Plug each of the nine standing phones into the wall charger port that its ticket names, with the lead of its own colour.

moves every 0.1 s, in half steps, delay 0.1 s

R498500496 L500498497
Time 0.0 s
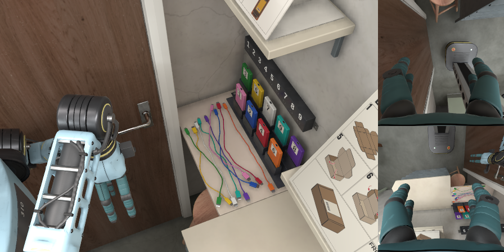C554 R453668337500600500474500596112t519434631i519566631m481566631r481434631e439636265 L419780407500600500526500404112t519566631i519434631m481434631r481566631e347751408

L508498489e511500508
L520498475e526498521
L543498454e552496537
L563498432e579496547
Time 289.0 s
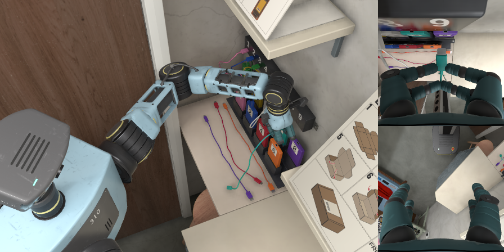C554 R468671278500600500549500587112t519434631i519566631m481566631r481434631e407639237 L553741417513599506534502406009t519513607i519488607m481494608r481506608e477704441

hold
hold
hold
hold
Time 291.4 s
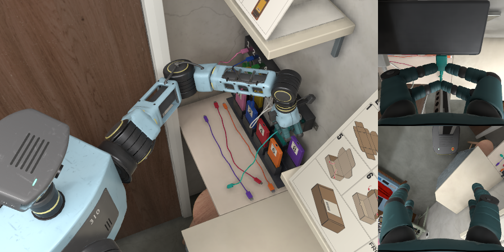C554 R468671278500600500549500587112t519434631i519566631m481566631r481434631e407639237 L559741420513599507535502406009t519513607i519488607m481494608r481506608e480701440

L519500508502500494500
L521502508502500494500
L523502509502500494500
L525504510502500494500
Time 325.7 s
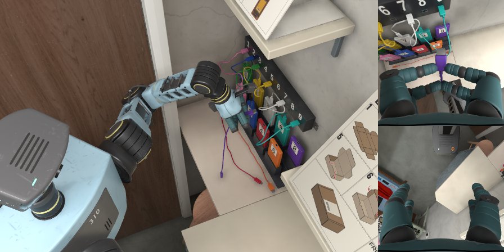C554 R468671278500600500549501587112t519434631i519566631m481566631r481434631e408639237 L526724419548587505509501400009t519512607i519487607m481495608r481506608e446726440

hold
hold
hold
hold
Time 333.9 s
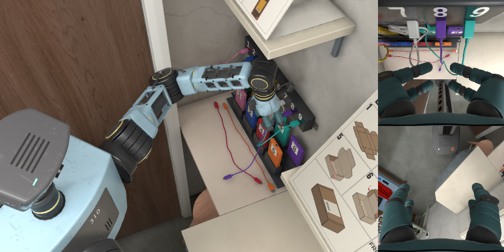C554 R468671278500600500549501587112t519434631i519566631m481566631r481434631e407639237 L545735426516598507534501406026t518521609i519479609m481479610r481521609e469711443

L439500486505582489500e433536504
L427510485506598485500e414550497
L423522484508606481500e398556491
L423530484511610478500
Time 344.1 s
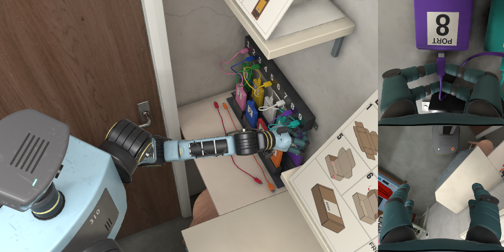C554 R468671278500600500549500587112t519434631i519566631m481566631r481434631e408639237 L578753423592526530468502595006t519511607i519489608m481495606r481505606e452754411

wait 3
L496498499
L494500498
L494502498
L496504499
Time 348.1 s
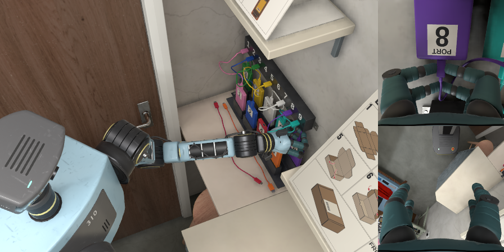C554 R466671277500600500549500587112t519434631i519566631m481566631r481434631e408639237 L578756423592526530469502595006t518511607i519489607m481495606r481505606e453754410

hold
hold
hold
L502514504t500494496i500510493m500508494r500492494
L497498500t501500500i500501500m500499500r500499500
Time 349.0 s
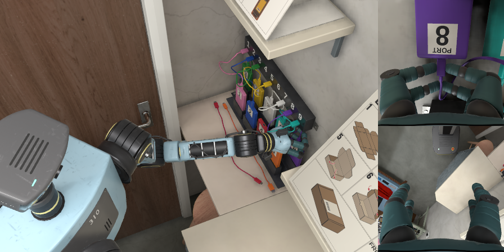C554 R468671278500600500549501587112t519434631i519566631m481566631r481434631e408639237 L578756423592527530469502595011t519514607i519486608m481492607r481507607e452754411

L490494497t500509502i500490501m500486502
L485494494500500497500i500495501r500509502
L477494488
L471494479
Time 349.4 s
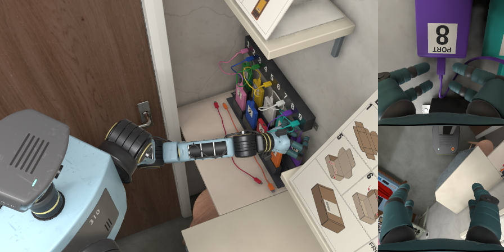C554 R468671278500600500549500587112t519434631i519566631m481566631r481434631e408639237 L577755423592526530468502595034t519525610i519475609m481477609r481523609e451754410

L467494464m500499500r500501500
L465494450
L461496440
L458498438
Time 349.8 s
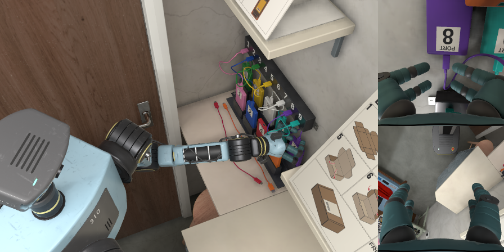C554 R468671278500600499549501587112t519434631i519566631m481566631r481434631e408639237 L573755418592526530468503595034t519525609i519475610m481475609r481525610e447756407

L451500445
L447502454
L457502471
hold
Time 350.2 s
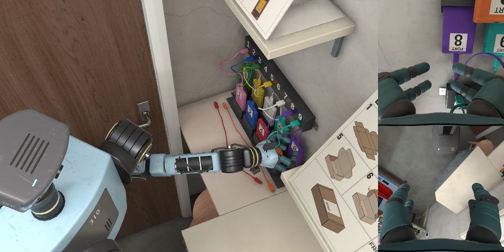C554 R468671278500600500549501587112t519434631i519566631m481566631r481434631e408639237 L565755409592526530468503595034t519525609i519475610m481475609r481525610e440757401

hold
hold
L498500499
hold
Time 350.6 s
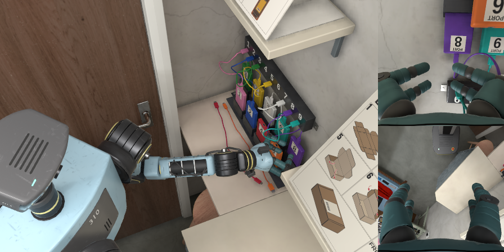C554 R468671278500600500549500587112t519434631i519566631m481566631r481434631e408639237 L562755407592525530468503595034t519525609i519475610m481475609r481525610e437757399

hold
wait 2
L496500499
L490512497
L482526494
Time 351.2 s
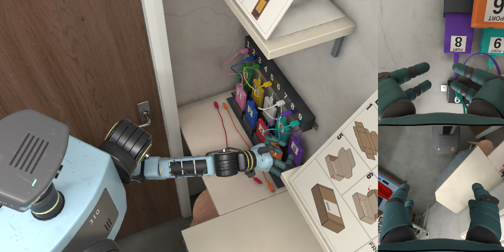C554 R468671278500600500549500587112t519434631i519566631m481566631r481434631e408639237 L562755407592525530468503595034t519525609i519475610m481475609r481525610e437757399

L468538489
L456544483
L439542479
L431538475
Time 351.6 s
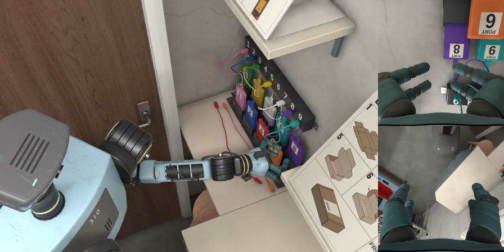C554 R468671278500600500549501587112t519434631i519566631m481566631r481434631e408639237 L559760406592525530468503595034t519525609i519475610m481475609r481525610e432757396

L445526480
hold
hold
hold
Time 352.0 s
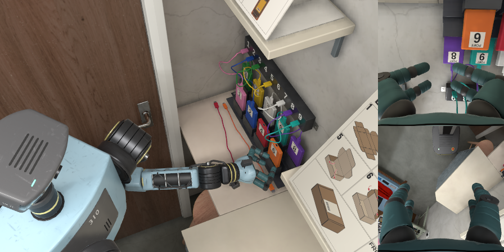C554 R467671278500600500549500587112t519434631i519566631m481566631r481434631e408639237 L550765403592525530468503595034t519525609i519475610m481475609r481525610e423755390

L497500500
hold
Lt500498503i500500503m500500503r500500503
Lt500486512i500502513m500502514r500498513
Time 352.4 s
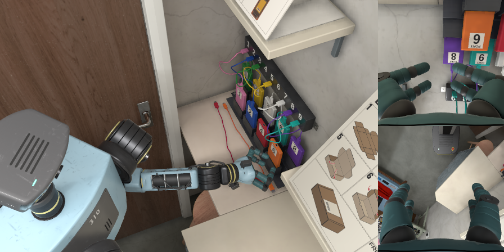C554 R468671278500600500549500587112t519434631i519566631m481566631r481434631e408639237 L550766403592525530468503595034t519525609i519475610m481475609r481525610e422755389

Lt500471516i500509525m500509526r500491525
Lt500459511i500512526m500511526r500489526
Lt500454497i500513517m500513516r500487517
Lt500465491m500509506r500490506
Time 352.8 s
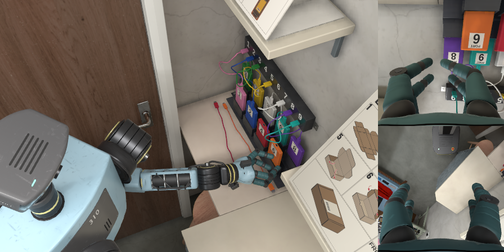C554 R468671278500600500549500587112t519434631i519566631m481566631r481434631e408639237 L549765402592525530468503595004t519499627i519479633m481479634r481521633e422755389

Li500509501r500494501
Lt499485489i500509500m500503499r500497499
Lt497496495i500523493m500505495r500497495
Lt489510501i500520484m500501484r500499483
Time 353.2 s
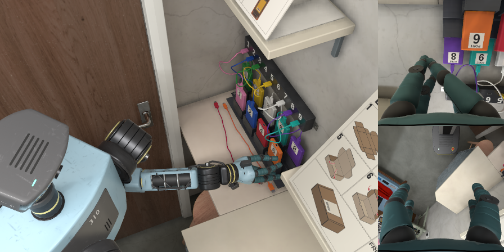C554 R468671278500600500549500587112t519434631i519566631m481566631r481434631e408639237 L549765402592525530468503595000t518479628i519468641m481488639r481512639e422755389

Lt485519503i500516470m500498471r500498472
Lt489516502i500511471m500496474r500503471
Lt495509500i500505477
Lt496505500i500500491m500497493r500504490
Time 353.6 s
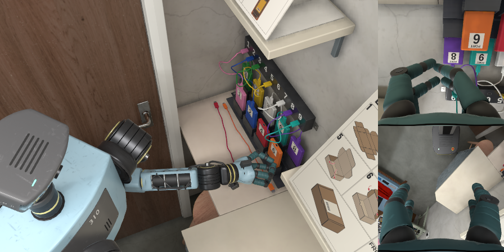C554 R468671278500600500549500587112t519434631i519566631m481566631r481434631e408639237 L549765402592525530468503595000t505496631i519485619m481490616r481508616e422755389

Lt497501500i500498497m500497497
Li500500497m500499497
L489502502503496507500m500500496r500501499
L474510506506490516500t499500500i500502497e490498483
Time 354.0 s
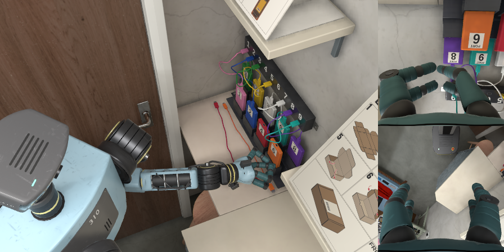C554 R468671278500600500549500587112t519434631i519566631m481566631r481434631e408639237 L549765402592525530468503595000t502499631i519485609m481487608r481512606e422755389

L456526520512476531500t499501501i500501498e494500471
L446546545518462547500i500501498e508508461
L440564573520450558500i500501499
L442576598517442562500
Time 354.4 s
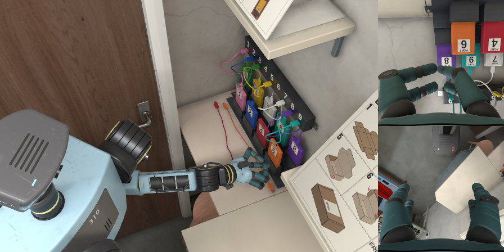C554 R468671278500600500549500587112t519434631i519566631m481566631r481434631e408639237 L544769406584536541459493591000t501500632i519487606m481488605r481513605e421755386

L442580616515440558500
L445578628511440550500
L447570636506444539500
L447562642501448530500
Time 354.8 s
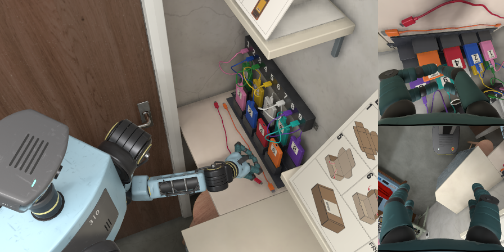C554 R468671278500600500549500587112t519434631i519566631m481566631r481434631e408639237 L535782423553553566440469573000t501500632i519487606m481488605r481513605e429758382

L447556646495454521500
L449550650491458513500
L448542655487464505500
L449534658481468499500
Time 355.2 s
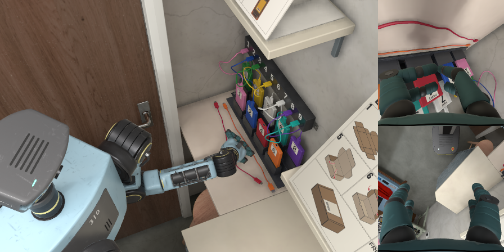C554 R468671278500600500549500587112t519434631i519566631m481566631r481434631e407639237 L526792446526559576428460556000t501500632i519487606m481488605r481513605e437760386

L449526660476474493500
L449518660470480486500
L450512663465486480500
L452508663460490476500
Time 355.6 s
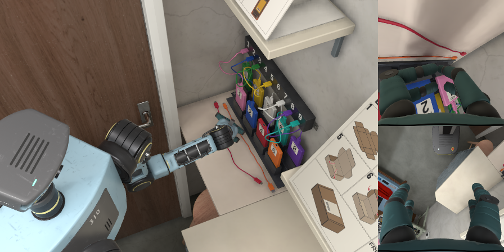C554 R468671278500600500549500587112t519434631i519566631m481566631r481434631e408639237 L518798471516568572419468549000t501500632i519487606m481488605r481513605e442759396

L459502653459494475500
L469500633460498476500
L480500604466498478500
L490504572473496486500
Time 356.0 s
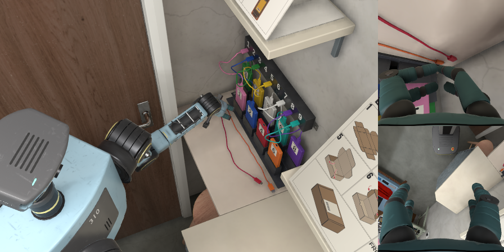C554 R468671278500600500549500587112t519434631i519566631m481566631r481434631e408639237 L512801498523581554414491550000t501500632i519487606m481488605r481513605e446751416

L499506543484496491500
L499504522
hold
hold
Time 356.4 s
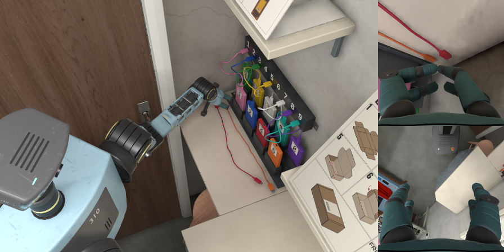C554 R468671278500600500549500587112t519434631i519566631m481566631r481434631e407639237 L511802505526585546413500549000t501500632i519487606m481488605r481513605e449748420

hold
hold
L504510501
L510522503497500500500
L509528501
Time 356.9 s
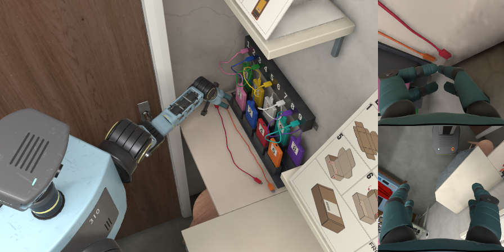C554 R468671278500600500549500587112t519434631i519566631m481566631r481434631e408639237 L512803506526585546413500549000t501500632i519487606m481488605r481513605e450748421

L504526501
L501520498
L498514499
L492508497
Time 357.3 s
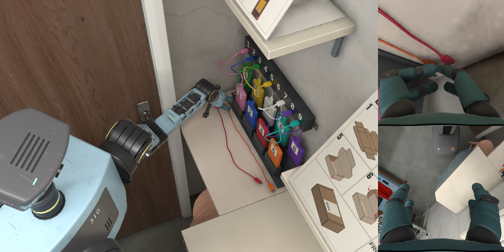C554 R468671278500600500549501587112t519434631i519566631m481566631r481434631e408639237 L513807506526585545413500549000t501500632i519487606m481488605r481513605e452747421

L488502496
L480500493
L471498489
L459498485
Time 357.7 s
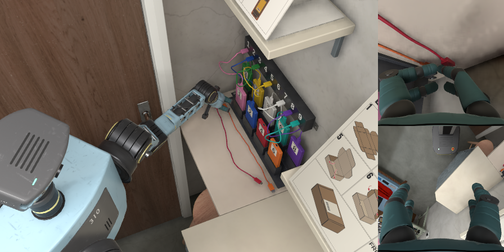C554 R468671278500600500549500587112t519434631i519566631m481566631r481434631e408639237 L512808505526585545413500549000t501500632i519487606m481488605r481513605e451748421

L451496482e461518475
L463488486
L480474490
L492452497
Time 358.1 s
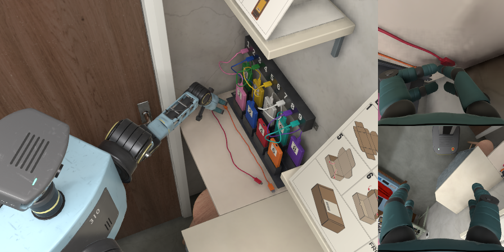C554 R468671278500600500549501587112t519434631i519566631m481566631r481434631e408639237 L505807503526585545413500549000t501500632i519487606m481488605r481513605e445750417

L494438498
L494448498
L494468498
L497486498
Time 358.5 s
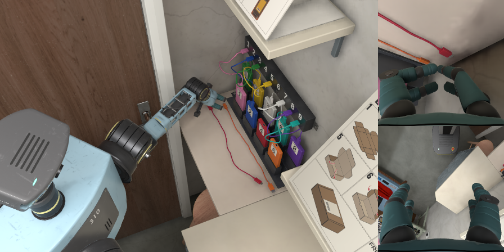C554 R468671278500600499549501587112t519434631i519566631m481566631r481434631e408639237 L505799503526585545413500549000t501500632i519487606m481488605r481513605e443750418

hold
hold
hold
Lt501503502i500498503m500498504r500502504
Lt504517505i500488515m500488515r500512515
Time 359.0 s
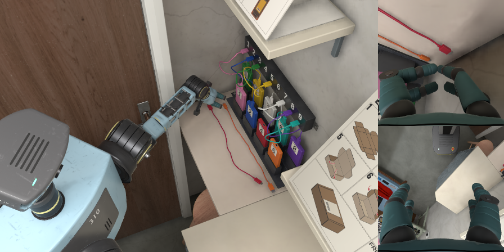C554 R468671278500600500549500587112t519434631i519566631m481566631r481434631e408639237 L504798503526585545413500549000t501500632i519487606m481488605r481513605e442750418

Lt509539505i500469525m500468525r500532525
Lt513551501i500457522m500457522r500543522
Lt513546495i500462512m500462512r500538512
Lt508528494
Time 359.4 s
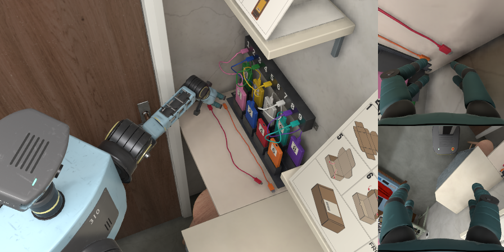C554 R468671278500600500549500587112t519434631i519566631m481566631r481434631e408639237 L504798503526585545413500549059t510536638i519461629m481461629r481539629e442750418

Lt504515495i500489500r500511500
Lt502506497i500493499m500493499r500509498
Lm500495499r500510497
L496498495t501489499i500510499m500511499r500495498
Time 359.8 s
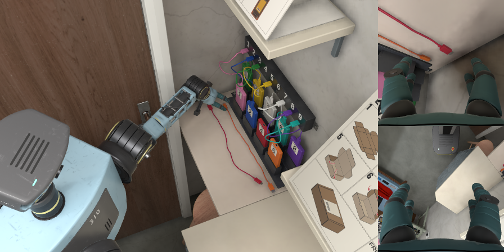C554 R468671278500600500549500587112t519434631i519566631m481566631r481434631e408639237 L505798502526585545413500549112t518565632i519437632m481437632r481559633e442750418

L497494483i500511500m500512500r500494498
L497486463t500489499i500510499m500511499r500492498
L495474438t500489500i500509499m500511500r500491499
L495464415t500488496i500510499m500511496r500489497
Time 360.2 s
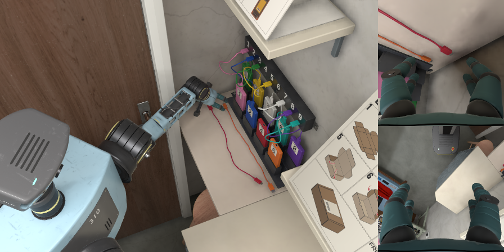C554 R468671279500600499549501587112t519434631i519566631m481566631r481434631e408639237 L504797500526585545413500549092t519554631i519445632m481447631r481554632e441750416

L492454401t500488490i500511495m500512491r500488492
L491450400t500483483i500512488m500515485r500485486e463520442
L489452409t500485485i500517483m500515484r500484484
L492460433t501489489i500514485m500512487r500488486
